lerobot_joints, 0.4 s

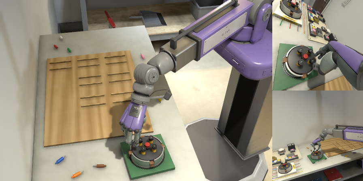R joints -16 85 88 18 -52 -32, 669 245 953, 1 0 -100, 75 66 0, 23, tips 13 31 121, 25 69 124, 5 69 122, -8 30 74, -18 31 65. Torso joints 705. Base. Camera 997 916 1847, -32 -67 -67, -90 43 0
{"j1.pos": -16.4, "j2.pos": 84.8, "j3.pos": 88.1, "j4.pos": 18.5, "j5.pos": -51.5, "j6.pos": -32.1, "grip.pos": 25, "thumb_x.pos": 13.3, "thumb_y.pos": 30.6, "thumb_z.pos": 121.2, "index_x.pos": 24.6, "index_y.pos": 68.8, "index_z.pos": 123.6, "middle_x.pos": 5.1, "middle_y.pos": 68.6, "middle_z.pos": 122.4, "ring_x.pos": -8.4, "ring_y.pos": 29.5, "ring_z.pos": 73.8, "little_x.pos": -17.9, "little_y.pos": 31.0, "little_z.pos": 65.4, "t1.pos": 704.8, "forward.pos": 0.0, "left.pos": 0.0, "turn_left.pos": 0.0}

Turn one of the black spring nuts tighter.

{"j1.pos": -15.6, "j2.pos": 85.8, "j3.pos": 91.9, "j4.pos": 22.4, "j5.pos": -54.8, "j6.pos": -39.7, "grip.pos": 31, "thumb_x.pos": 14.7, "thumb_y.pos": 25.4, "thumb_z.pos": 121.6, "index_x.pos": 24.7, "index_y.pos": 69.5, "index_z.pos": 123.4, "middle_x.pos": 6.1, "middle_y.pos": 69.2, "middle_z.pos": 122.6, "ring_x.pos": -8.4, "ring_y.pos": 30.9, "ring_z.pos": 77.7, "little_x.pos": -17.9, "little_y.pos": 32.3, "little_z.pos": 70.8, "t1.pos": 704.7, "forward.pos": -0.2, "left.pos": 0.1, "turn_left.pos": 0.0}
